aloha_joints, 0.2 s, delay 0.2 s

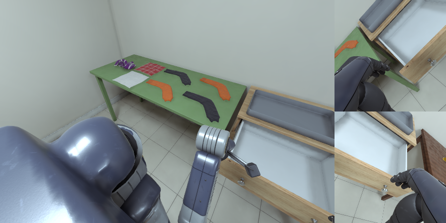R joints 2 19 5 121 3 -103 -6, 450 -226 928, 0 0 -100, 100 0 0, 96, tips 15 -12 123, 21 106 124, 4 106 125, -13 107 122, -28 104 102. L joints -76 42 66 127 -39 -97 -20, 412 113 954, 0 0 -100, -100 0 0, 96, tips 15 12 123, 21 -106 124, 4 -106 125, -13 -107 122, -28 -104 102. Torso joints 562. Base. Head 48 42. Camera 89 61 1431, 50 55 -67, 74 -67 0
[-1.321, 0.734, 1.150, 2.212, -0.684, -1.699, -0.344, 1.00, 0.015, 0.012, 0.123, 0.021, -0.106, 0.124, 0.004, -0.106, 0.125, -0.013, -0.107, 0.122, -0.028, -0.104, 0.102, 0.037, 0.337, 0.091, 2.109, 0.052, -1.804, -0.104, 1.00, 0.015, -0.012, 0.123, 0.021, 0.106, 0.124, 0.004, 0.106, 0.125, -0.013, 0.107, 0.122, -0.028, 0.104, 0.102, 0.562, 0.000, 0.000, 0.000, 0.837, 0.733]

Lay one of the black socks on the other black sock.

[-1.314, 0.736, 1.152, 2.210, -0.679, -1.699, -0.350, 1.00, 0.015, 0.012, 0.123, 0.021, -0.106, 0.124, 0.004, -0.106, 0.125, -0.013, -0.107, 0.122, -0.028, -0.104, 0.102, 0.034, 0.340, 0.088, 2.106, 0.047, -1.804, -0.101, 1.00, 0.015, -0.012, 0.123, 0.021, 0.106, 0.124, 0.004, 0.106, 0.125, -0.013, 0.107, 0.122, -0.028, 0.104, 0.102, 0.562, 0.016, 0.021, 0.007, 0.835, 0.734]
